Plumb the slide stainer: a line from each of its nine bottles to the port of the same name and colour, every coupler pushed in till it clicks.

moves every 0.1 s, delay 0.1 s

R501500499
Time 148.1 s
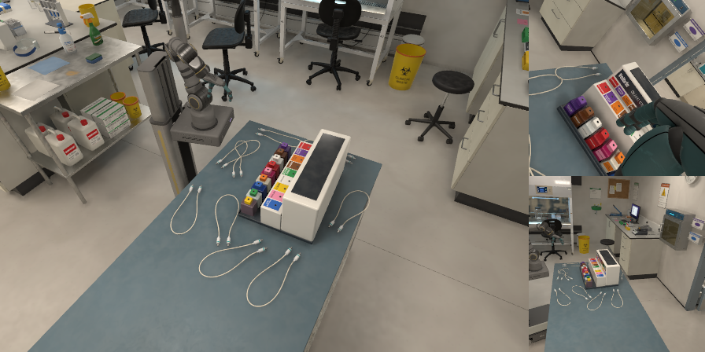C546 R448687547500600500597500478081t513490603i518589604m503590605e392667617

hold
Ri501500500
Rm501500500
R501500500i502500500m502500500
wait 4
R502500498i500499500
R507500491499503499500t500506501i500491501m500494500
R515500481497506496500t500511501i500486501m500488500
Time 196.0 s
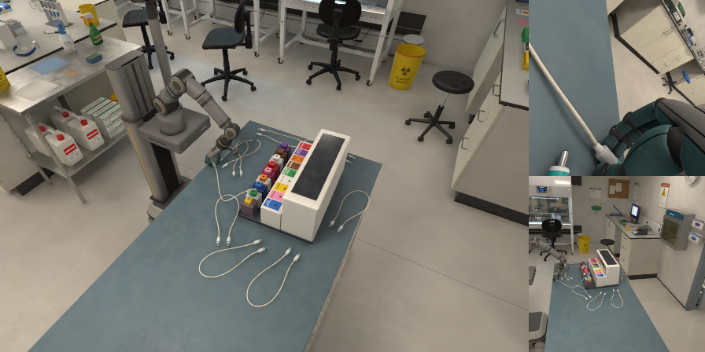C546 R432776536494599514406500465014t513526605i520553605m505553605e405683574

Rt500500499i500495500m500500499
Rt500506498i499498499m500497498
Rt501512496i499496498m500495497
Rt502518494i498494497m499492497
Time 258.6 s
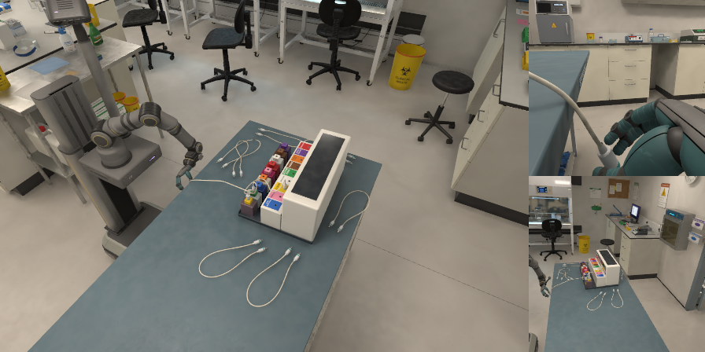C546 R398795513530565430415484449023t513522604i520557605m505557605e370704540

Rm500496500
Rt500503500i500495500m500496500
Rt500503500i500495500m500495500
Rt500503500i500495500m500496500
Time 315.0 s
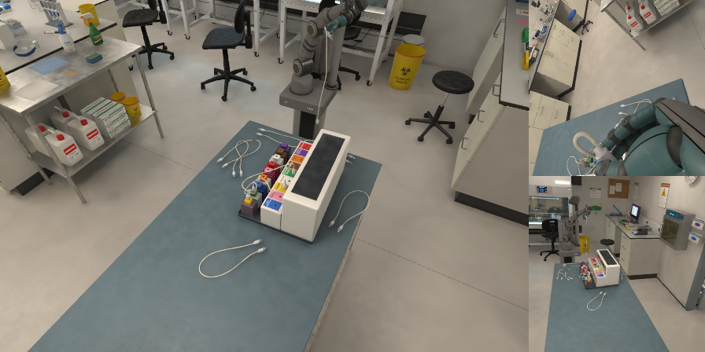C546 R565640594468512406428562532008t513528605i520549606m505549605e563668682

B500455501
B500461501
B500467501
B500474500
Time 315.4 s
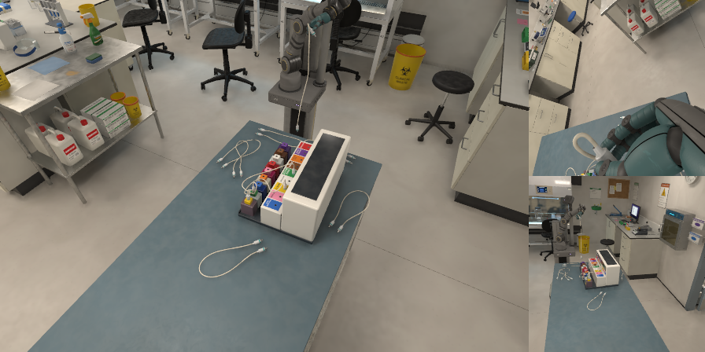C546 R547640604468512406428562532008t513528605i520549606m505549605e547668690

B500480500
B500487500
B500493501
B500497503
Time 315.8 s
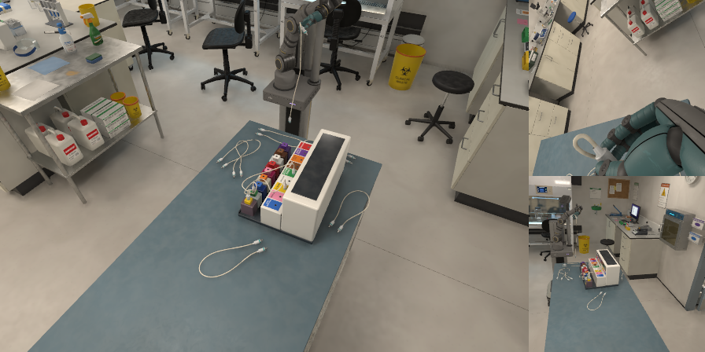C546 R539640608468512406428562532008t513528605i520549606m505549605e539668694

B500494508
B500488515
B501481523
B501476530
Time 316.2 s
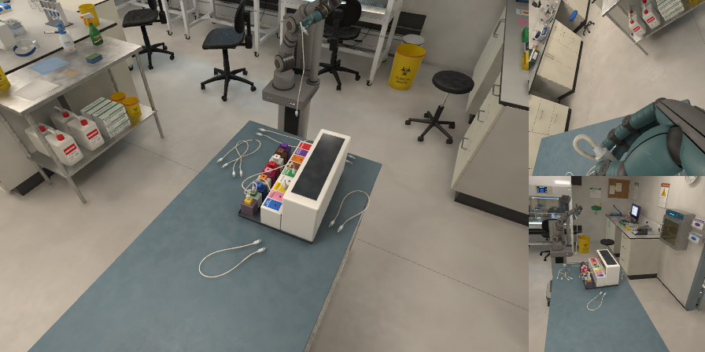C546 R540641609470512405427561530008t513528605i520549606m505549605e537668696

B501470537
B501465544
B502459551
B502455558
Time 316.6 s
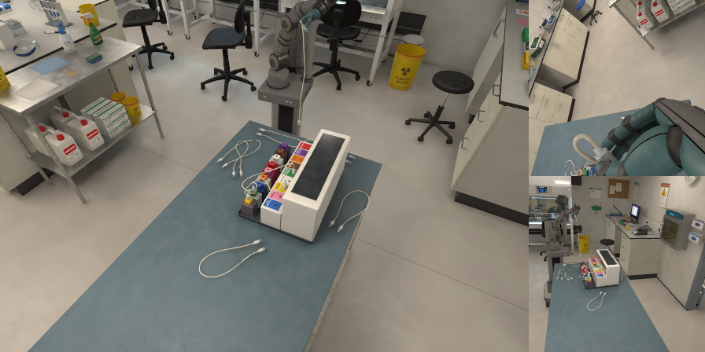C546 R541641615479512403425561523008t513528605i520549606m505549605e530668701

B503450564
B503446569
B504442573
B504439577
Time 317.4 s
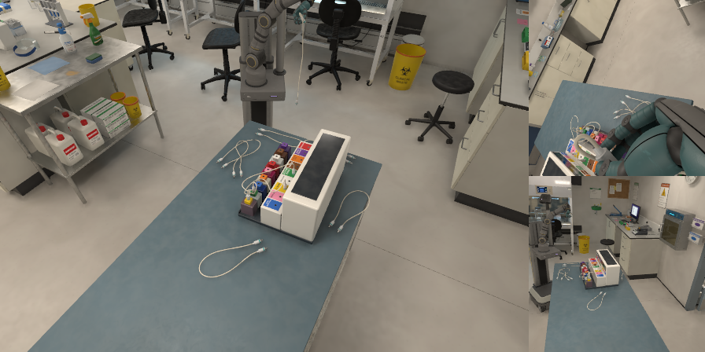C546 R540640639518511402421561493008t513528605i520549606m505549605e497668714

B506428592
B506427593
B506426593
B506426593
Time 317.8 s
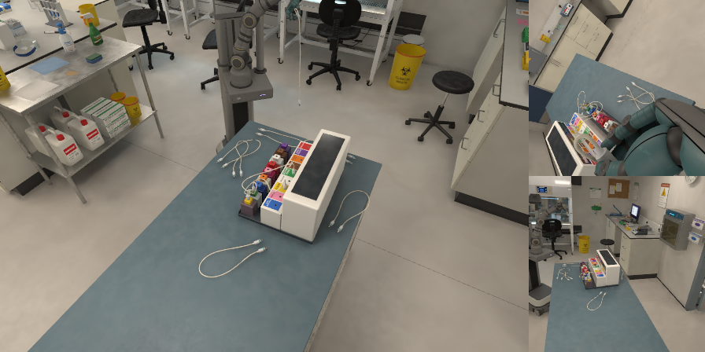C546 R535640653542511410426561473008t513528605i520549606m505549605e475668715

B506427592
B506429591
B506431589
B506433586
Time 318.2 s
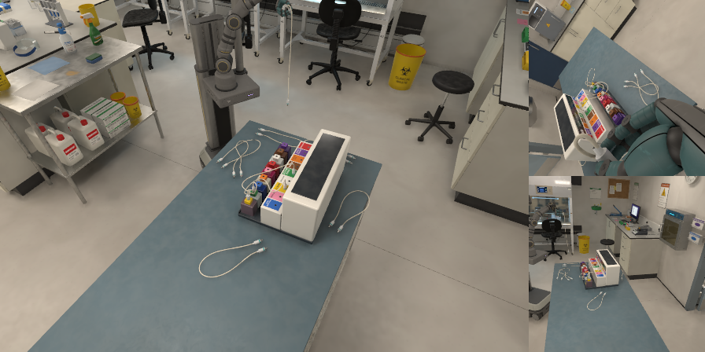C546 R526640665563511423435561455008t513528605i520549606m505549605e452668710

B505435583
B505438579
B504441575
B504445569
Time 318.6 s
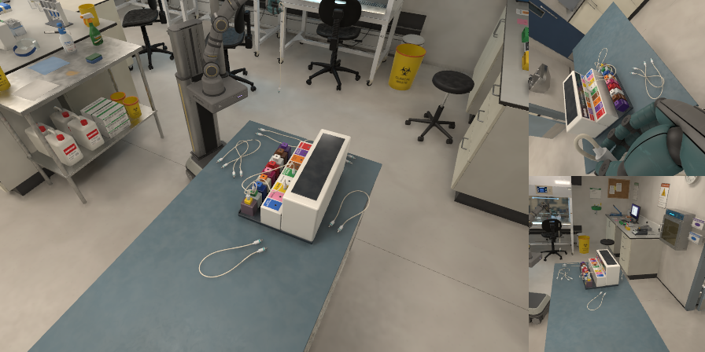C546 R515640674579511440447561442008t513528605i520549606m505549605e434668701

B503449564
B502454559
B502459553
B501464546
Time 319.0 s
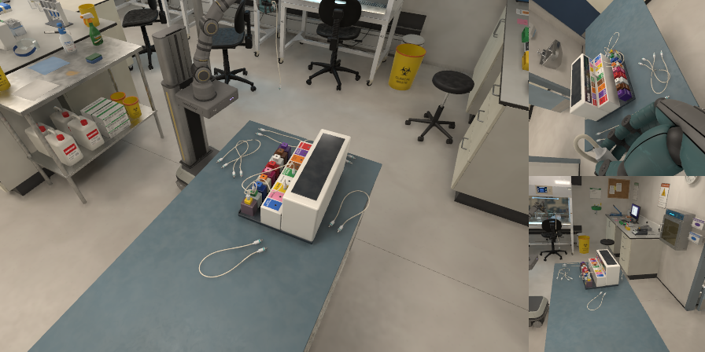C546 R506640679589512455458562433008t513528605i520549606m505549605e420668691

B501469539
B501474532
B501480525
B500486518
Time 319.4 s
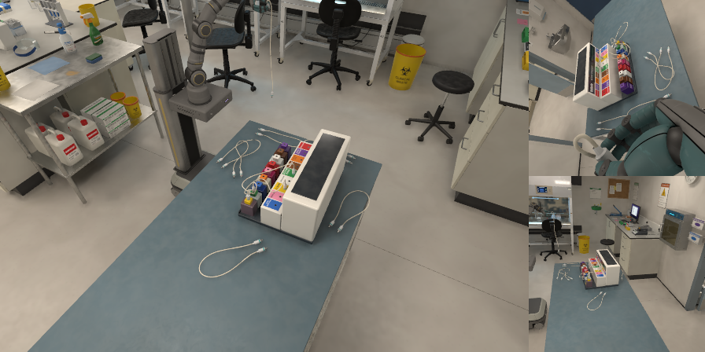C546 R499640682593511466466562429008t513528605i520549606m505549605e413668683

B500492510
B500496504
B499494500
B498488500
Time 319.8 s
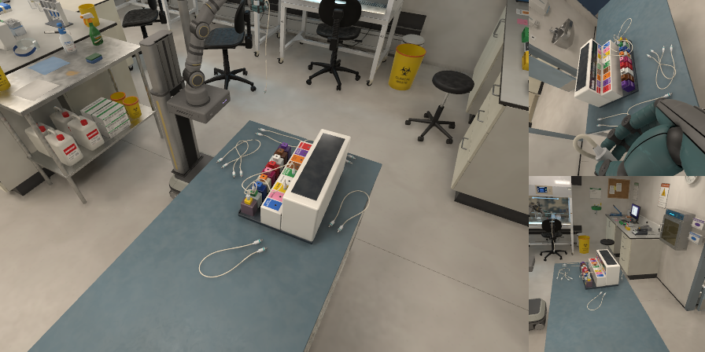C546 R497640682594511469469561428008t513528605i520549606m505549605e411668681

B498480500
B497472500
B496465500
B495458500
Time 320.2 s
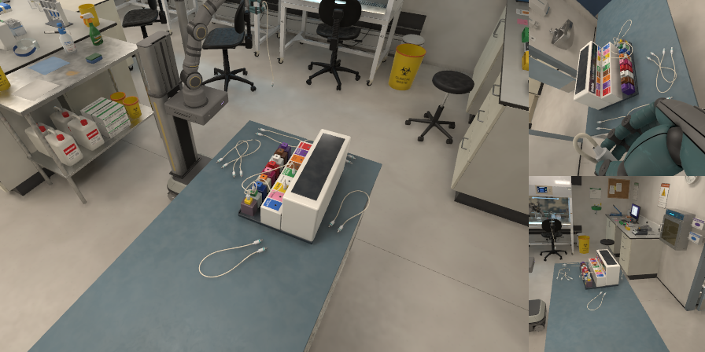C546 R494641677594512469469561428008t513528605i520549606m505549605e407668675

B495452501
B495445501
B494440501
B493435500
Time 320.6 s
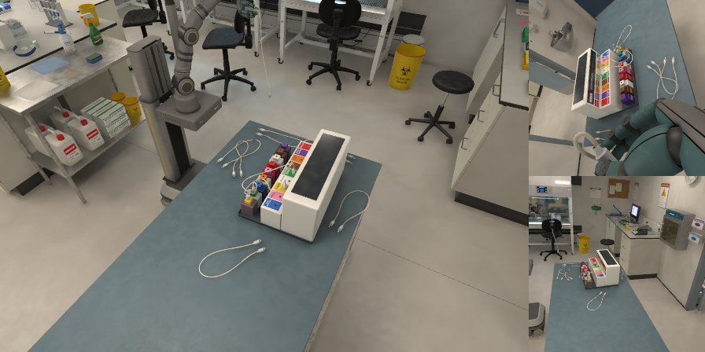C546 R484641661594512469469561427008t513528605i520549606m505549605e397668660

B492432500
B492428500
B492425501
B492423501
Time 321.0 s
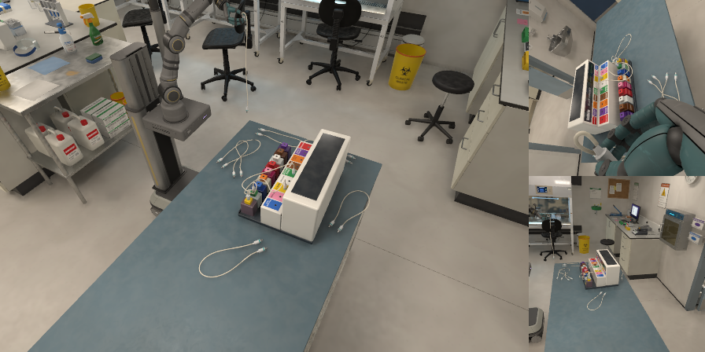C546 R469640639594512469469561427008t513528605i520549606m505549605e383668637

B492421501
B492421501
B492420501
B492422501
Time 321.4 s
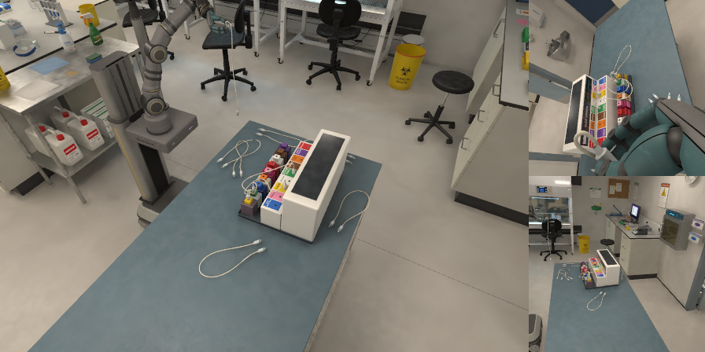C546 R452641613595512470469561427008t513528605i520549606m505549605e366668611

B492423500
B492425500
B492428500
B492432501
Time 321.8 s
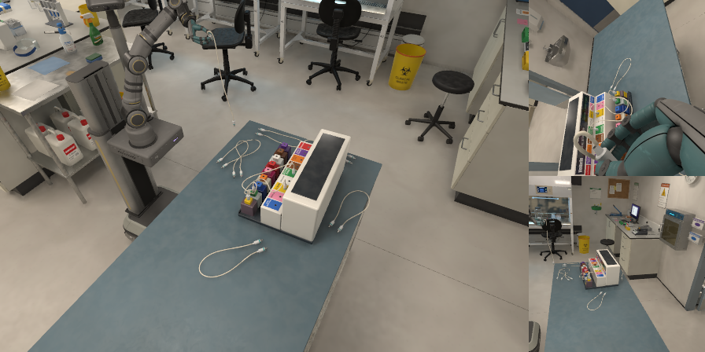C546 R435641587595512470469561427008t513528605i520549606m505549605e349668585

B493437501
B494441501
B495447500
B495453500
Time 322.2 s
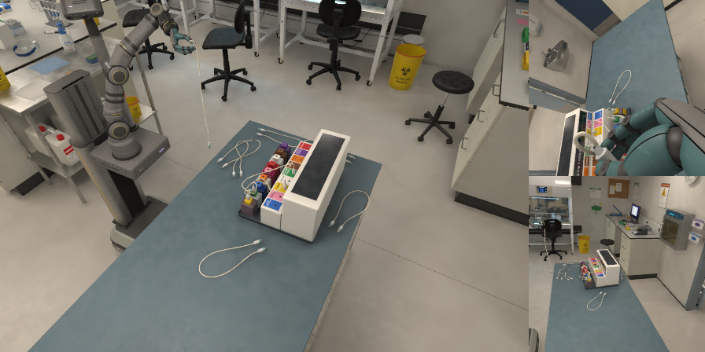C546 R423640568595511470469562427008t513528605i520549606m505549605e335668564

B495459500
B496466501
B497473501
B498481500
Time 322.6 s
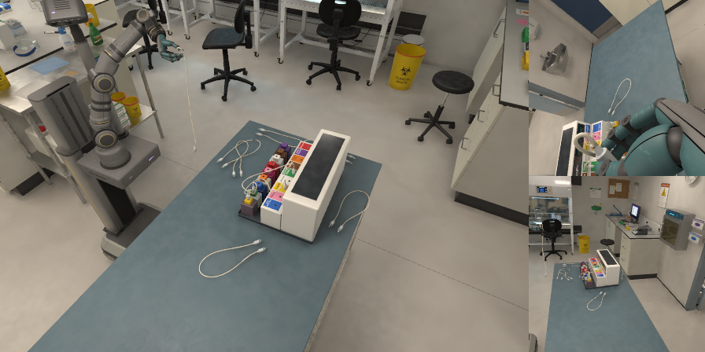C546 R412640551595512470470562427008t513528605i520549606m505549605e326668549

B499488500
hold
hold
hold
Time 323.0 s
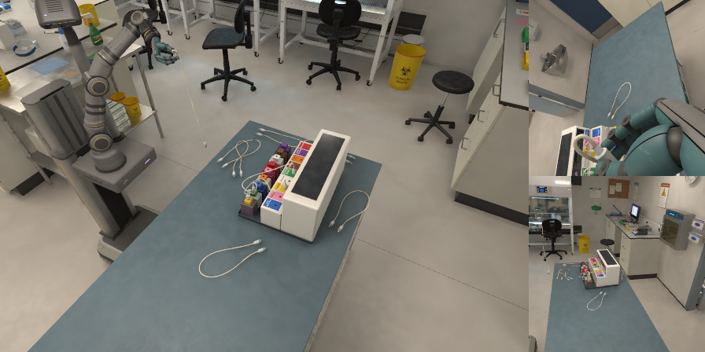C546 R409640547595512470470562427008t513528605i520549606m505549605e323668545

hold
hold
hold
hold
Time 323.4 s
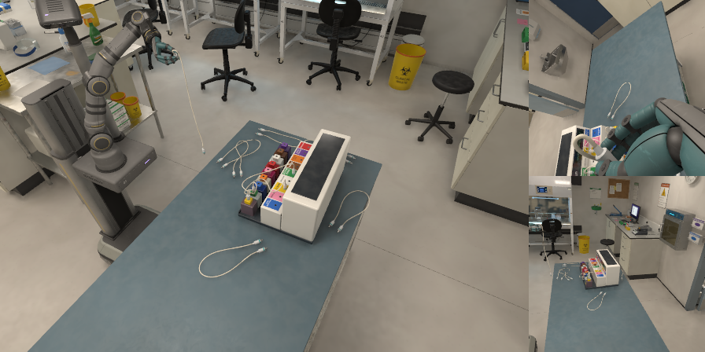C546 R409641547595512470470561427008t513528605i520549606m505549605e323668545

hold
hold
hold
hold
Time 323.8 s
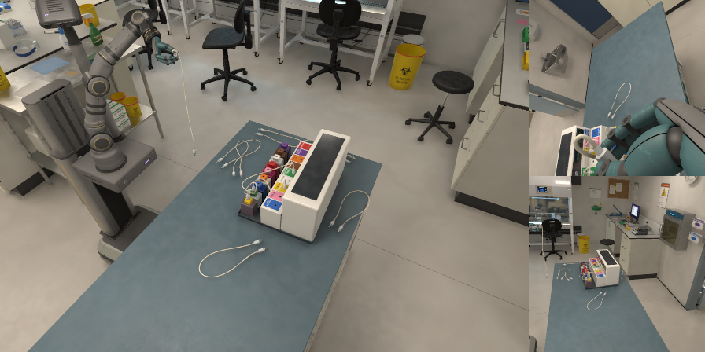C546 R409641547595512470470561427008t513528605i520549606m505549605e323668545

hold
hold
hold
hold
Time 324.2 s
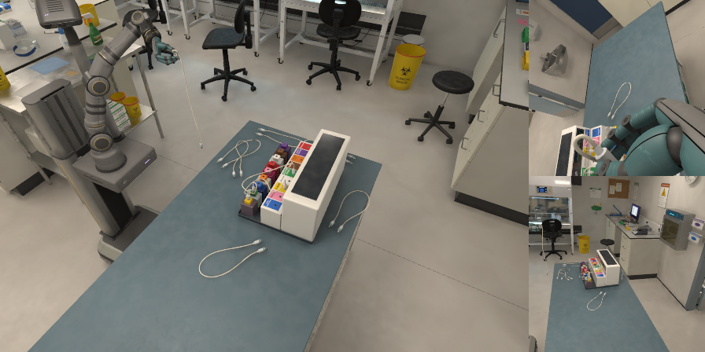C546 R409641547595512470470561427008t513528605i520549606m505549605e323668545

hold
hold
hold
hold
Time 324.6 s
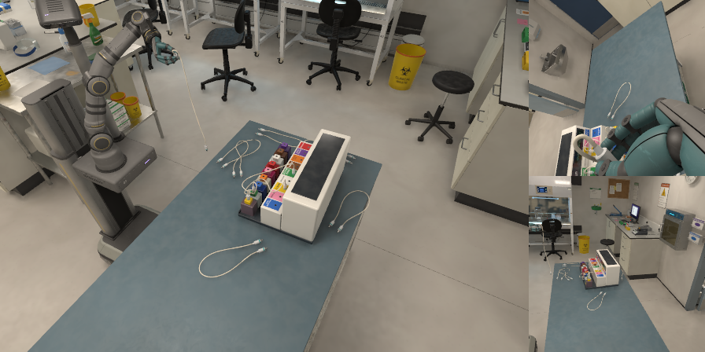C546 R409641547595512470470561427008t513528605i520549606m505549605e323668545

hold
hold
hold
hold
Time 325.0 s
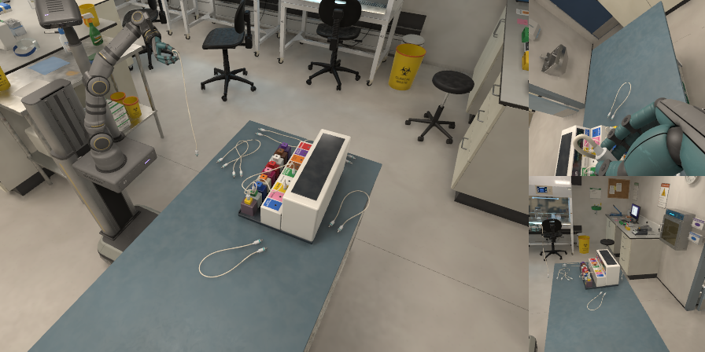C546 R409641547595512470470561427008t513528605i520549606m505549605e323668545

hold
hold
hold
R501505499
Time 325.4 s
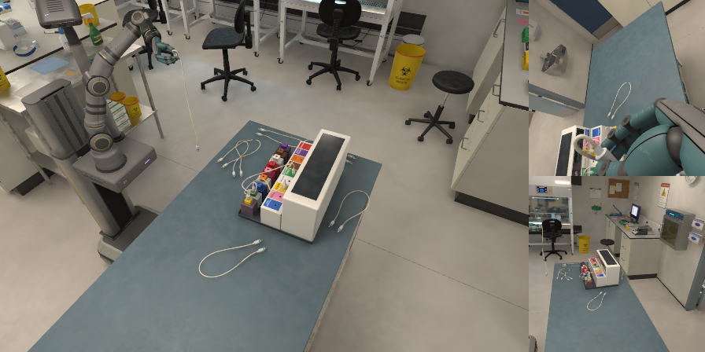C546 R409641547595512470470561427008t513528605i520549606m505549605e323668545

R502513499
R505528499
R507543498
R509557498
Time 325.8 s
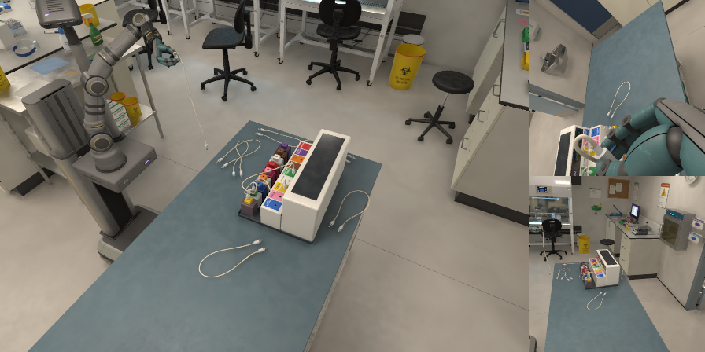C546 R410644547595511470470561427008t513528605i520549606m505549605e321667543

R508567498501501502500
R503571498503505505500
R496572497505510509500
R486569496508516514500
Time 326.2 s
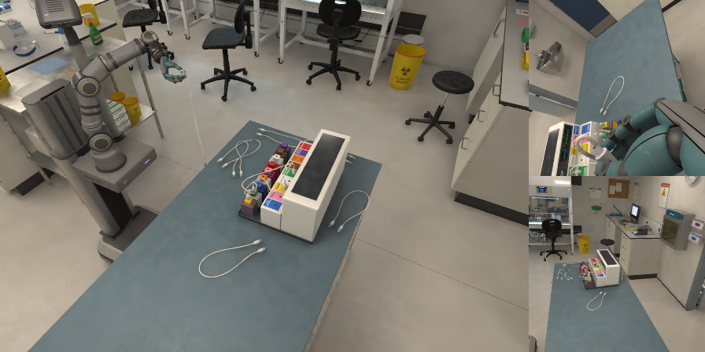C546 R412663547594512469468561428008t513528605i520549606m505549605e315666539

R477566495510521519500
R472561494511524521500
R472555494511524521500
R477544494509520517500
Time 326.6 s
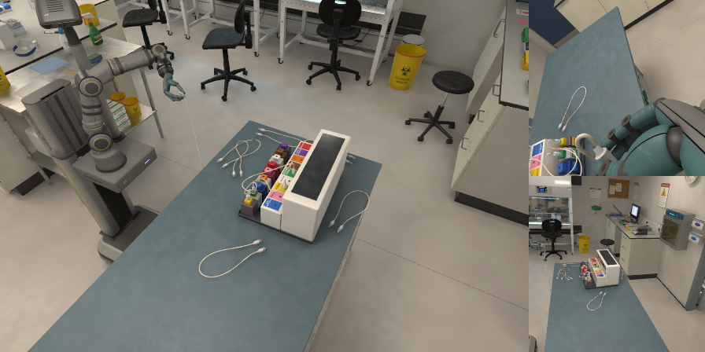C546 R407683546585528456449561439008t513528605i520549606m505549605e318666541

R483532495507515513500
R490519497
R495509498503504504500
hold
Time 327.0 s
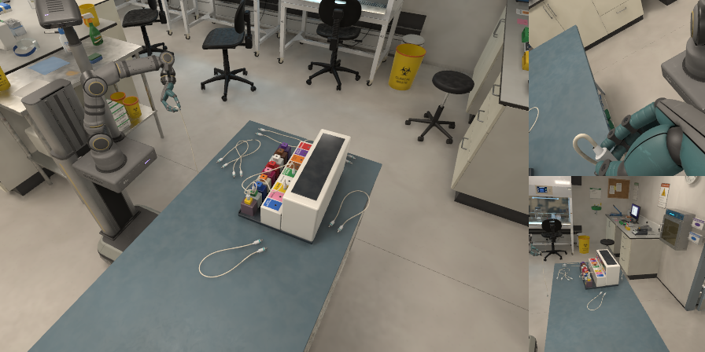C546 R400698544567547443427554458008t513528605i520549606m505549605e322667542

hold
hold
hold
hold
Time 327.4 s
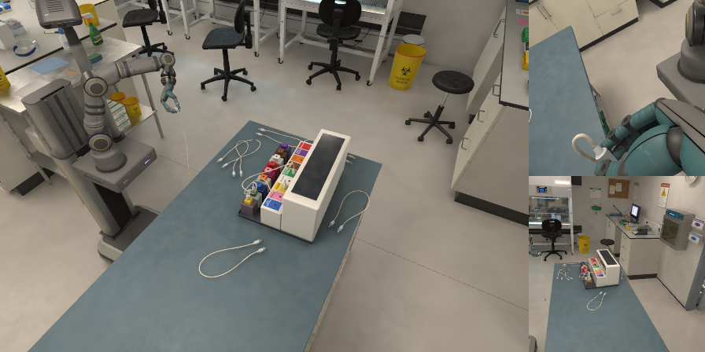C546 R399700544565549442425553461008t513528605i520549606m505549605e322667542

hold
B501505498
B503518493
B506533488
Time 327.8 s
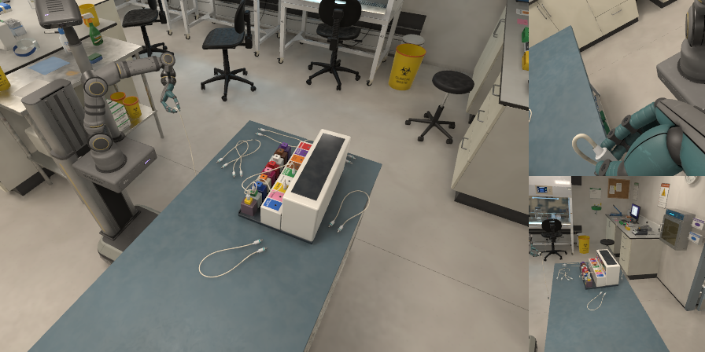C546 R399699544565549442425553461008t513528605i520549606m505549605e322667543

B508541485
B508537486
B505523491
R498499496500500500500
